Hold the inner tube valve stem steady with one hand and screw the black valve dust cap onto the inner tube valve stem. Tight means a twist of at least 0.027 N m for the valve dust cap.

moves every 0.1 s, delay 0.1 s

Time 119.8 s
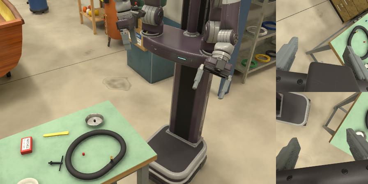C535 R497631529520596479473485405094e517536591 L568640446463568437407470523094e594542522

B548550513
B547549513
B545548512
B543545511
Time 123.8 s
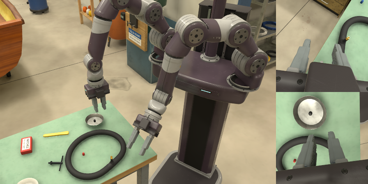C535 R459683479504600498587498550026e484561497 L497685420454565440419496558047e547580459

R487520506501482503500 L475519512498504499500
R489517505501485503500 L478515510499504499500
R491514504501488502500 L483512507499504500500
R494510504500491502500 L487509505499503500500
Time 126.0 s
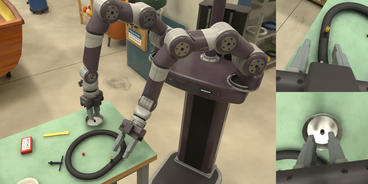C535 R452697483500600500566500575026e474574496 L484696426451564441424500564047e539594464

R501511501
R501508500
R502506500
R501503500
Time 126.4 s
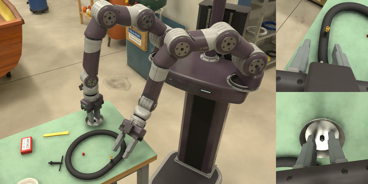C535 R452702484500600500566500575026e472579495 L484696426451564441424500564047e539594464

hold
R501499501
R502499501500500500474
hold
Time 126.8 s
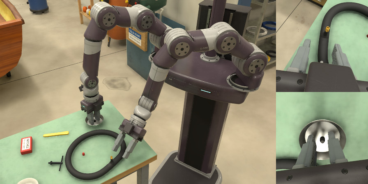C535 R452703484500600500566500575026e472580495 L484696426451564441424500564047e539594464

R501499500
hold
hold
hold
R502490500
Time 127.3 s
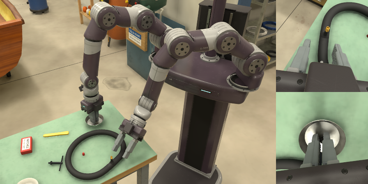C535 R452703484500600500566500575009e472580495 L484696426451564441424500564047e539594464

R502479499500499500500
R503472496500494500500
R505469492500487500500
R506467486501482500500
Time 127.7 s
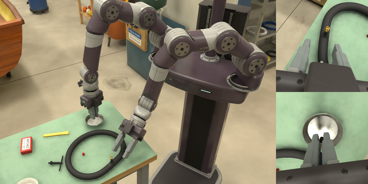C535 R452694483500600500561500580009e475574496 L484696426451564441423500564047e539594464

R508466480501479500500
R511468473500476499500
R514471466500475499500
R515476461500475500500
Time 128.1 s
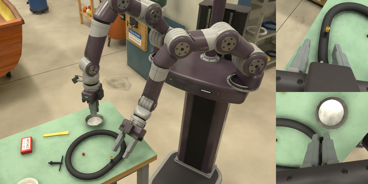C535 R456680472500600501531500595009e484564494 L484696426451564441423500564047e539594464

R516480457499474500500
R518485454499474499500
R518489452500474499500
R518494451500474499500
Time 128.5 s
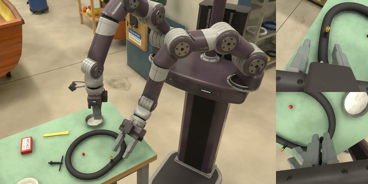C535 R462673453500600501493499600009e492561487 L484696426451564441423500564047e539594464

R518497452499475500500
R517501454499475500500
R516504457499474500500 L501498501
R516509463499474500500 L501497502
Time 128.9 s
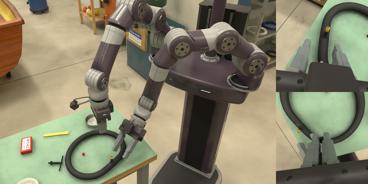C535 R469672433500600501456499590009e497566476 L484696426451564441424500564047e539594464

R515512468499476500500 L500497502
R512514476499479500500 L500497502
R509515484499482500500 L501497501
R508515490499490500500 L501496501
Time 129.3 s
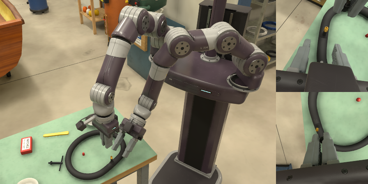C535 R474679420500600501426499567009e500576466 L484695426451564441424500564047e539593464

R506514496499497500500 L501497502500500501500
R505512499 L501497502
R504509501
R502504501
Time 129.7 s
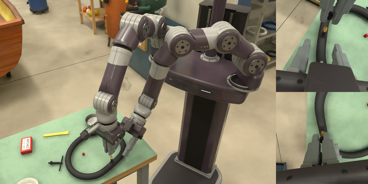C535 R476684419500600500424500565009e500579464 L484694427450564442424500565047e539593465

R502501501
hold
R501499500
L500499500
R501500501 L498501498
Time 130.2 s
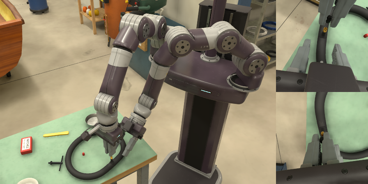C535 R476685419500600500424500565009e500580464 L484694427450564442424500564047e539593465

R502501501 L496504496
R502503501 L495507493
R502505501 L493508491
R502505502 L493509491
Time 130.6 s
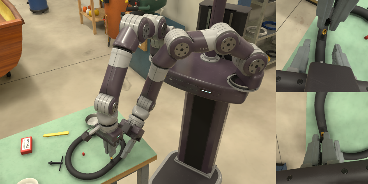C535 R476686419500600500424500565009e500580464 L482696425450564441424500564047e538595463

R502505502 L494509493
R502504501 L496508495
R502503501 L497506495
R501502501 L498505496
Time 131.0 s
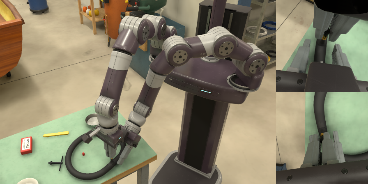C535 R477688419500600500424500565009e499582463 L478700421451564441423500564047e537600461

R501501500 L499503497
R501500500 L500501499
hold
hold
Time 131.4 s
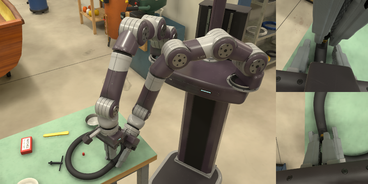C535 R477689419500600500424500565009e499582463 L477702420450564442424500564047e536603460

L501499500500500500460
L501499500500500500460
L501499500500500500460
L501499501500500500477
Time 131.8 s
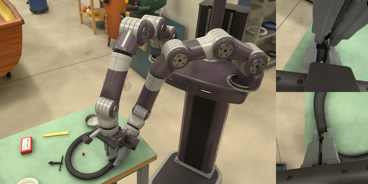C535 R477689419500600500424500565009e499582463 L477702420450564442424500565023e536603460

hold
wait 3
R501500501
R501500502
R501500502
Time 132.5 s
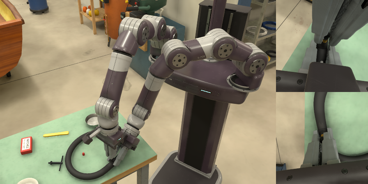C535 R477690420500600500424500565009e499582463 L477702420450564442424500564023e536603460

R501500501
L501499500
R502501500
R502501500
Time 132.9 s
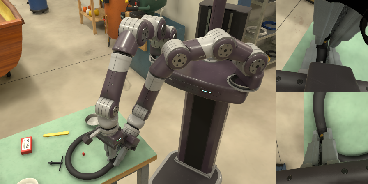C535 R477690420500600500424500565009e499583463 L477702420451564442424500564023e536603460

R501501501
R501500501
hold
hold
R501500501500523500500
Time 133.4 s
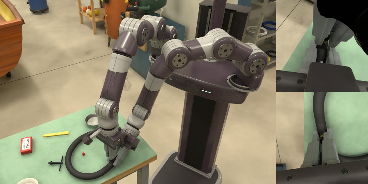C535 R477691420500600500424500565009e499583463 L477702420451564442424500565023e536603460

R501500501500546500500
R502500501500554500500
R502500501500555500500
R502500501500554500500
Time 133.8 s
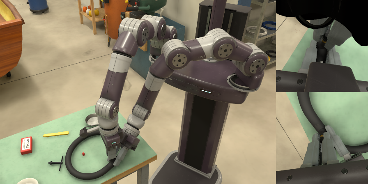C535 R477691420500600500469500595009e499583463 L477702420451564442424500565023e536603460

R502501501500554499500
R502500501500554499500
R502500501500554499500
R502500501500554500500
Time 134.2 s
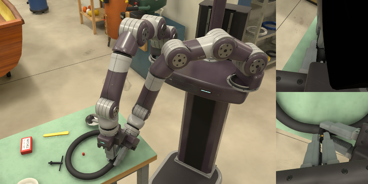C535 R477691420500600500558500581009e499583463 L477702420451564441424500564023e536603460

R502500501500555500500
R501500500500555499500
R501500500500554499500
R502500500500554499500
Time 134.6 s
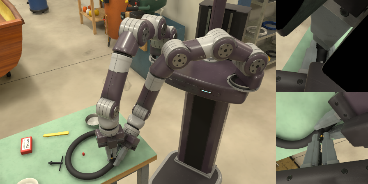C535 R477691420500600500598500522009e499583463 L477702420451564442424500564023e536603460

R502500500500554500500
R501500500500554500500
R501500501499554499500
R501500501499554499500
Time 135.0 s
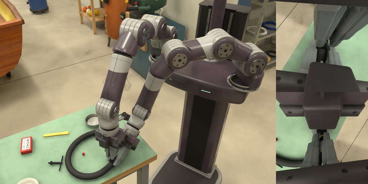C535 R477691420500600501582501443009e499583463 L477702420451565442424500564023e536603460

R501500501500554500500
R501500500500554500500
R501500500500555500500
R501500501500555500500
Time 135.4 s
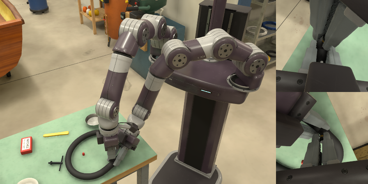C535 R477691420500600500503500400009e499584463 L477702420451564442424500565023e536603460

R501500501500554500500
R501500501500554500500
R501500501500554500500
R501500501500554500500
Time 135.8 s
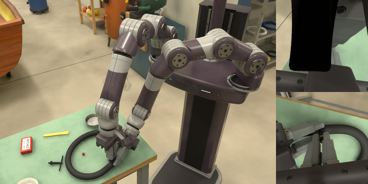C535 R477691420500600501436500424009e499584463 L477702420451564442424500565023e536603460

R501500501500554500500
R501500501500554500500
R502500501500551500500
R502500501500531500500
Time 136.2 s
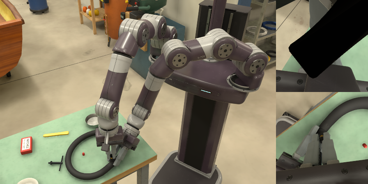C535 R477691420500600500400500496009e499584463 L477702420451564442424500565023e536603460

R502500501500510500500
hold
R501500501500500500500
hold
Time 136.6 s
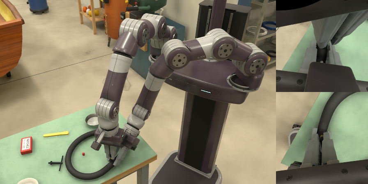C535 R477691420500600500403500524009e499584463 L477702420451564442424500565023e536603460

R501500501500500500515
R502500501500499500508
R502500501500499500500
hold
R501499500500496500500
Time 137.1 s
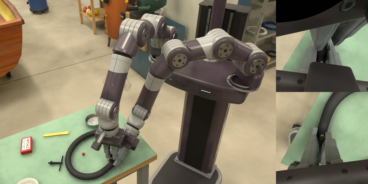C535 R477691420500600500403500524017e499584463 L477702420451564442424500564023e536603460

R501498500500477500500
R501498500500456500500
R501498500500447500500
R501499500500446500500
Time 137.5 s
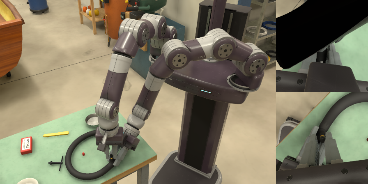C535 R477691420500600501401500489017e499584463 L477702420451564442424500564023e536603460

R501499500500446500500
R501499501500446500500
R501499501500446500500
R501499500500446500500
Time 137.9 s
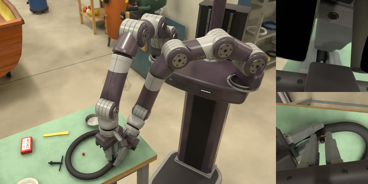C535 R477691420500600501441501420017e499584463 L477702420451564442424500564023e536603460

R501499500500446500500
R501499500500446500500
R501499500500446500500
R501499501500445500500
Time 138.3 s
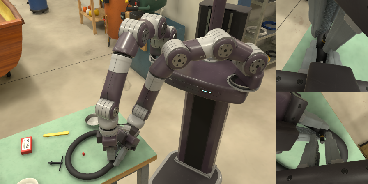C535 R477691420500600500519500402017e499584463 L477702420451564442424500564023e536603460

R501499501500445500500
R502499501500446500500
R502499500500446501500
R501499500500446501500
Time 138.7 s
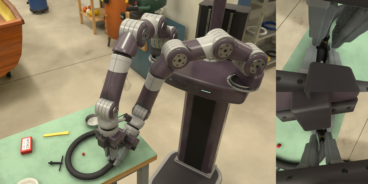C535 R477691420500600500590500457017e499584463 L477702420451564442424500564023e536603460

R501499500500446500500
R501499501500446500500
R501499501500446500500
R501499500500446501500
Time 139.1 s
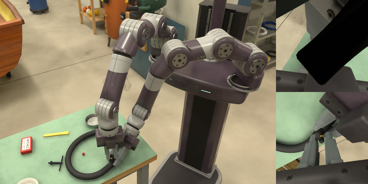C535 R477691420500600500596500528017e499584464 L477702420451564442424500564023e536603460

R501499500500446501500
R501498501500446500500
R501498501500446500500
R501499500500445501500
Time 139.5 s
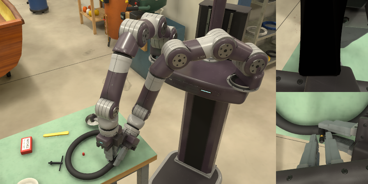C535 R477691420501600500544500590017e499584464 L477702420451564442424500564023e536603460

R502499500500445501500
R502499501500446500500
R501499501500446500500
R501499500500450500500
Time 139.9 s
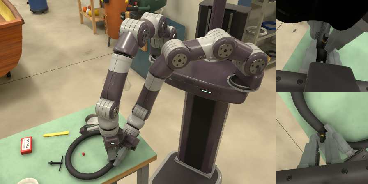C535 R477691420500600500463500593017e499584464 L477702420451564442424500564023e536603460

R501499500500469500500
hold
hold
R501499501500500500483
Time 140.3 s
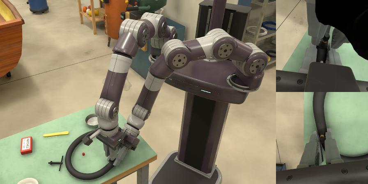C535 R477691420500600501424500565017e499584464 L477702420451564442424500564023e536603460

hold
hold
hold
R502499500500504501500
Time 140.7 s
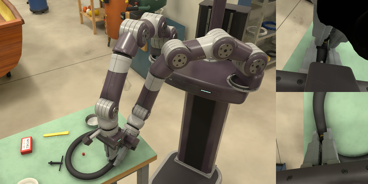C535 R477691420501600500424500565009e499584464 L477702420451564442424500565023e536603460

R502499500500523501500
R501499500500543500500
R501499501499552500500
R501499501500554500500
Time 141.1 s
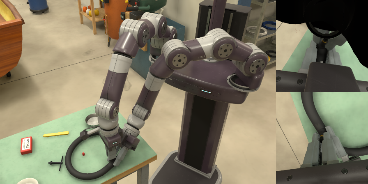C535 R477691420500600500459500591009e499584464 L477702420451564442424500565023e536603460

R501499501500555500500
R501499500500554500500
R502499500500554500500
R502499500500554500500
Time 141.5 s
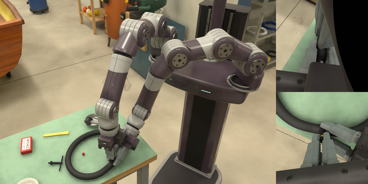C535 R477691420500600500540500592009e499584464 L477702420451564442424500565023e536603460

R501499501500554500500
R501499501500554499500
R501499501500555499500
R502499501500555500500
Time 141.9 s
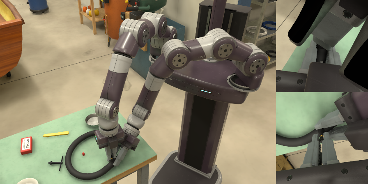C535 R477691420500600500595500532009e500584464 L477702420451564442424500565023e536603460

R502499501500554500500
R502499501500554500500
R501499501500554499500
R501499501500554499500
